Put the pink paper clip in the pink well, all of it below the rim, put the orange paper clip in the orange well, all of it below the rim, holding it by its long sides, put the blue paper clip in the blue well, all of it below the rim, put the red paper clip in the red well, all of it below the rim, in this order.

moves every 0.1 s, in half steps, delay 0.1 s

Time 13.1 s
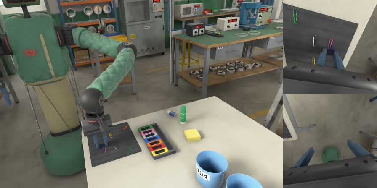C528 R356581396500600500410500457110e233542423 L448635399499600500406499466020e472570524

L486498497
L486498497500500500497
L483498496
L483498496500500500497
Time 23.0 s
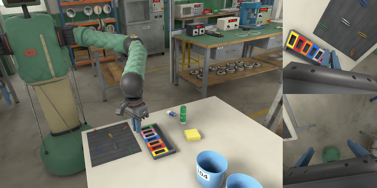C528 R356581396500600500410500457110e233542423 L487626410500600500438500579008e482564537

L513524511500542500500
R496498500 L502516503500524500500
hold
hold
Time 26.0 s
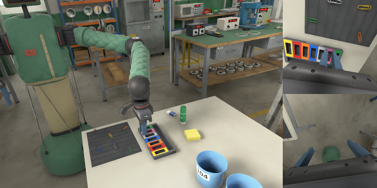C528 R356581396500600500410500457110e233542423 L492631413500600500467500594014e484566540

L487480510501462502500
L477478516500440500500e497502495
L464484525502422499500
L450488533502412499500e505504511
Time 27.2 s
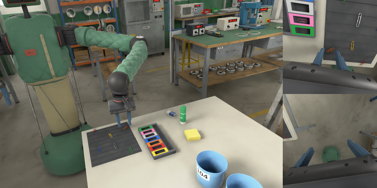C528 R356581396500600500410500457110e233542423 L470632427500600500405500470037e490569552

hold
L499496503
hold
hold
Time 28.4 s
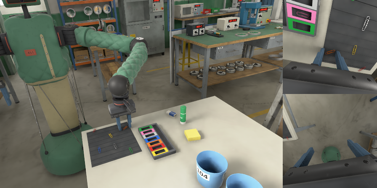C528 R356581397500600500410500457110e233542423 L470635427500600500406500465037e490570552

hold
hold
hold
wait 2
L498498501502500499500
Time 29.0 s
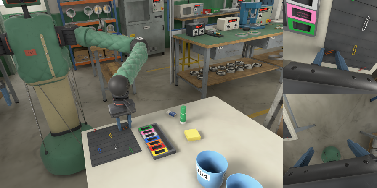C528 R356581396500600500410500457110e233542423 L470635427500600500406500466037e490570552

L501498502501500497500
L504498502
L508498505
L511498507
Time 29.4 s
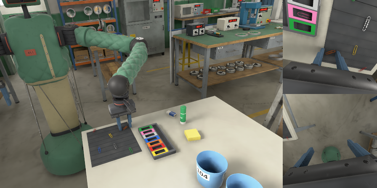C528 R356581396500600500409500457110e233542423 L471635427501600500406501466037e490570553

L514498508
L516498507
L514498508
L513498506
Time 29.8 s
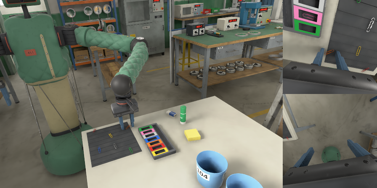C528 R356581396500600500409500457110e233542423 L474635428500600500406501466037e490570554

L510498505
hold
L501496502501500502500
hold
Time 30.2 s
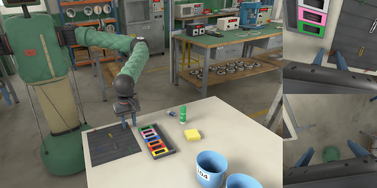C528 R356581396500600500409500457110e233542423 L476635429500600500406501466037e491570555

L498496501
hold
hold
L497490502497500499500
L497484502497496499500
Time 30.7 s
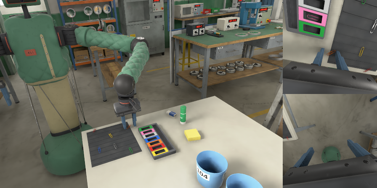C528 R356581396500600500410500457110e233542423 L476635429500600500406500466037e491570555

L499484503499482498500
L498488501500464500487
L499492503500440500500e492506484
L500492504500424500500e493504485
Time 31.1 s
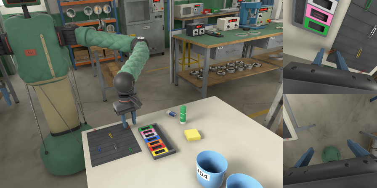C528 R356581396500600500409500457110e233542423 L476633429500600500414500450035e491570555

L504494507500416500500e495506491
L504494507500412500500
L502496508500412500500
L502496508500414500500
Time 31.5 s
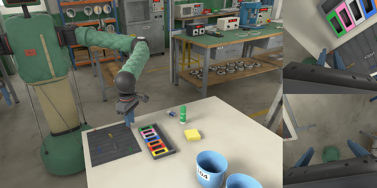C528 R356581396500600500410500457110e233542423 L477632430500600500458500409024e491570556

L502498508499414498500e495510491
L503496505499416498500e495506491
L500498504500430500500
L500498504500450500500
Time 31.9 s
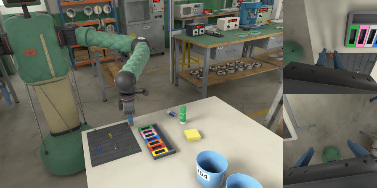C528 R356581396500600500409500457110e233542423 L478633431501600500517500402024e492571558

L499498503500472500500
L498498501
L497498502500498500500
hold
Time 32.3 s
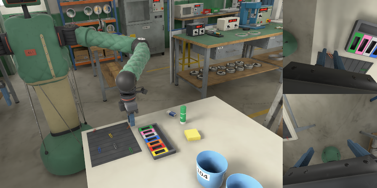C528 R356581396500600500410500457110e233542423 L478633431500600500535500406024e492572558

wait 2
L497498499
L497502499
L497506499
L498508501
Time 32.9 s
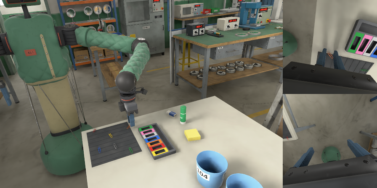C528 R356581396500600500410500457110e233542423 L478634431500600500534500406024e491573558

L498508501
L498506501
L498502501
L498496501
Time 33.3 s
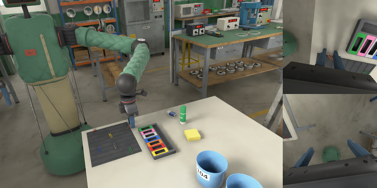C528 R356581397500600500410500457110e233542423 L478636431500600500534500406024e491573558

hold
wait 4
L499496498
L501496494
L501496490
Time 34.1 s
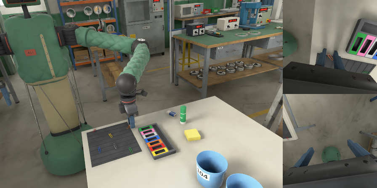C528 R356581396500600500409500457110e233542423 L478636431500600500534500406024e491573557

L501496490
L502496492
L500496493
L500496496
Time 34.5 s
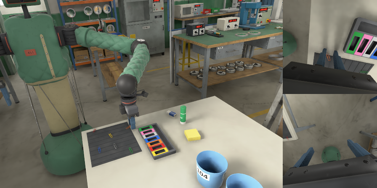C528 R356581396500600500410500457110e233542423 L479636429500600500534500406023e490574556

hold
hold
hold
L495496503500500500497
L493496507500500500496
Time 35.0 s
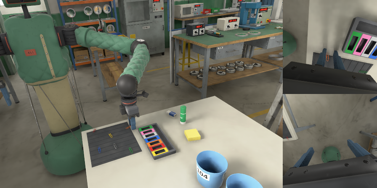C528 R356581396500600500410500457110e233542423 L479636428500600500534500406024e490574555

hold
L496496505500500500497
hold
L498496501500500500497
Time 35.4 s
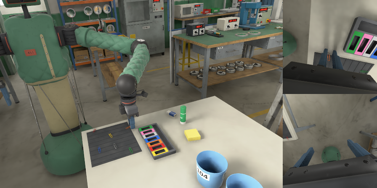C528 R356581396500600500409500457110e233542423 L478636429500600500534500406017e490574556

hold
L498496501500500500497
hold
L498496501500500500497
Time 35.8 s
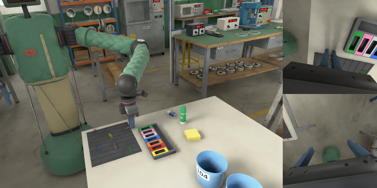C528 R356581396500600500410500457110e233542423 L478636429500600500534500406011e490574556

hold
hold
hold
hold
L497496502499500498496
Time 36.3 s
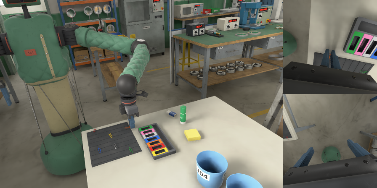C528 R356581396500600500410500457110e233542423 L479636429500600500534500406007e490574556

hold
hold
L498496501500500500509
hold
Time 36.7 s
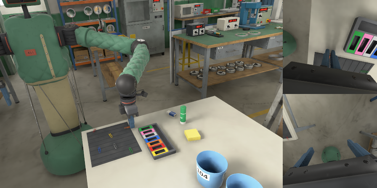C528 R356581396500600500410500457110e233542423 L478635429501600500534500406007e491574556

L498490501
L498482501501500502509
L499470498501500502509
L501462494500500500509
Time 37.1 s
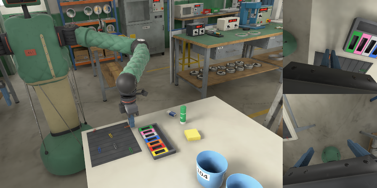C528 R356581396500600500409500457110e233542423 L479633429500600500534500406008e491573556

L510458475500500500509
L523460453500500500509
L533472428e458488413
L544484412499500498509e446488397
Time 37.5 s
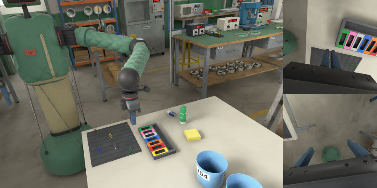C528 R356581397500600500409500457110e233542423 L483626420499600500534501406008e487570547

L548494402e432492385
L553494402e419494376
L560494414e411494378
L569496429e404492378
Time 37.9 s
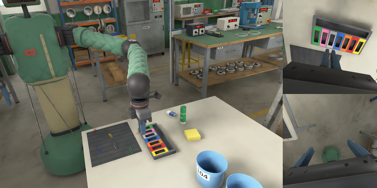C528 R356581396500600500410500457110e233542423 L495625400499600501534501406008e475567526

L571506466
L562516502
L542526519
R500496504 L519528512
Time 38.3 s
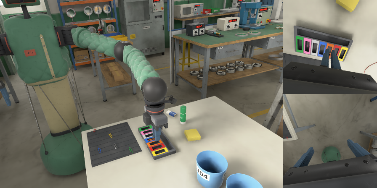C528 R356581396500600500410500457110e233542423 L507628397500600500534500406008e469566519

L502518503
hold
R498498501 L497496502
hold
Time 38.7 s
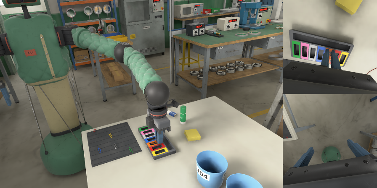C528 R356581396500600500409500457110e233542423 L508632397500600500534500406008e468568519

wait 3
L498496504
hold
hold
L498496504500500500510
L498496504500500500506
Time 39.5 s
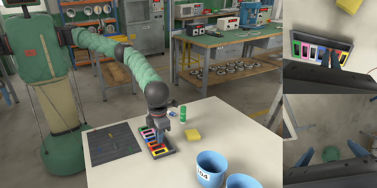C528 R356581396500600500410500457110e233542423 L508631397500600500534500406008e468568519

hold
hold
hold
hold
L492484502500512500503
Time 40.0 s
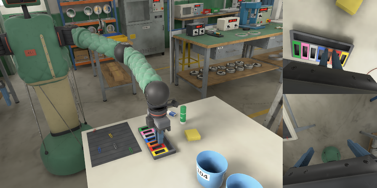C528 R356581396500600500409500457110e233542423 L508632397500600500534500406014e468568519

L480472503500528500500
L457470503500544500500
L435478505500554500500e494498494
L412486505500562500500
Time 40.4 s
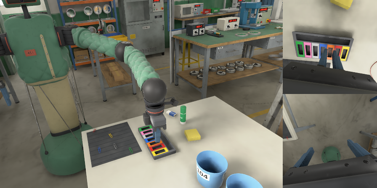C528 R356581396500600500409500457110e233542423 L502628397500600500513500401017e471567522

L397490504498564501500
L390498504500562500500
L390498504501562502500e486512485
L384498503501564502500e483508480
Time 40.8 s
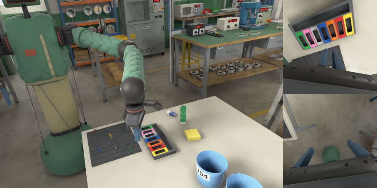C528 R356581396500600500409500457110e233542423 L481627397501600500468500405017e474568525

L390496504501560502500e481510481
L388498505500562500500e479514478
L394500504500562500500e476512472
L411508503501562502500e474512469
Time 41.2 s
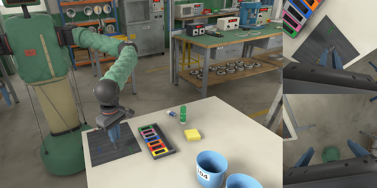C528 R356581396500600500410500457110e233542423 L459627398501600500430500429017e473568524

L427518503501560502500
L455524504500548500500
L476526503500536500500
L495516503499518503500
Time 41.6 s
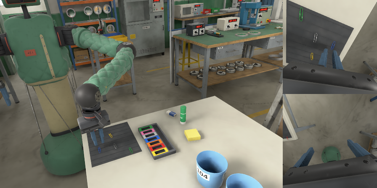C528 R356581396500600500410500457110e233542423 L446630398500600500409500458017e471570523

L499506503499508503500
L501496502
hold
L499496503500502500500
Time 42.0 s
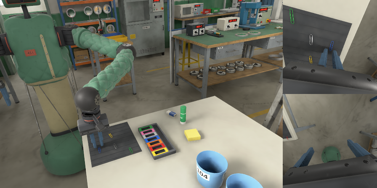C528 R356581396500600500409500457110e233542423 L445633398499600500406499466017e471571523

L499496503499516498500
L499498503501536497500
L499496503501560497500e486498485
L499496503500576500500
